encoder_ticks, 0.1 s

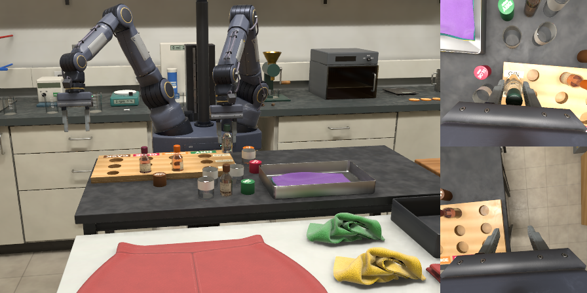R joints 29 10 -8 96 -7 51 -35, 404 -485 171, 25 0 -97, -1 -100 0, 59. L joints -52 40 -31 100 -5 45 28, 460 26 122, 17 0 -99, -1 -100 -1, 38. Torso joints 535. Base. Camera 2005 -223 550, -95 14 -28, 15 99 -1
2378,2156,1956,3142,1967,2629,1648,59,1459,2497,1701,3189,1990,2556,2371,38,535,0,0,2048

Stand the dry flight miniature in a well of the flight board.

2378,2156,1956,3143,1967,2629,1648,59,1446,2554,1720,3144,2008,2554,2403,35,535,0,0,2048
